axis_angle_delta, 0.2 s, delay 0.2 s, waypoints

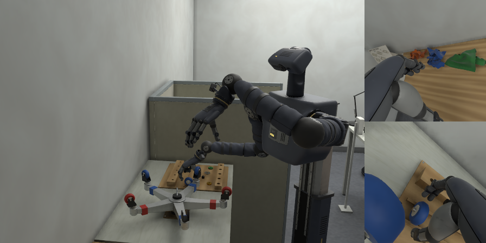R 253 -596 801, 0 0 -100, 83 -56 -1, 63, tips 14 7 124, 24 86 125, 7 86 125, -10 40 66, -21 39 59. L 546 95 1280, 0 0 -100, -100 0 0, 96, tips 15 12 123, 21 -106 124, 4 -106 125, -13 -107 122, -28 -104 102. Base. Camera 1134 1150 1672, -42 -87 -26, -90 43 0

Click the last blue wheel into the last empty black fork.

right position: 0.0 0.0 -0.6; rotation: -0.27 -0.47 -0.84 0.4; gripper: 6.4; thumb: 0.0 0.1 0.0; index: 0.1 0.1 0.0; middle: 0.0 0.0 0.0; ring: 0.0 0.0 0.0; little: 0.0 0.0 0.0
left position: 0.0 0.0 0.0
base: 0.0 0.0 0.0
